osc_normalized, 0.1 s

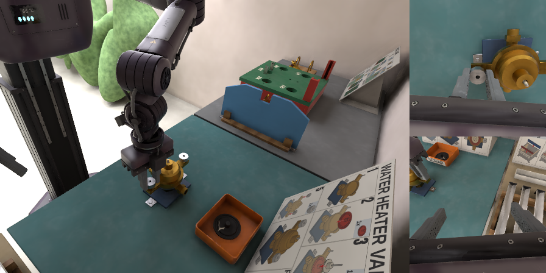R 385 -270 194, 74 30 -60, 42 -91 5, 110. L 494 -14 89, 0 0 -100, 12 99 0, 25. Base. Camera 799 -279 548, -42 68 -61, 80 59 11

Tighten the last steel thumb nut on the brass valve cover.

[0.000, 0.000, 0.000, 0.000, 0.000, 0.000, -1.00, 0.000, 0.000, 0.000, 0.002, 0.000, -0.021, 1.00, 0.000, 0.000, 0.000]
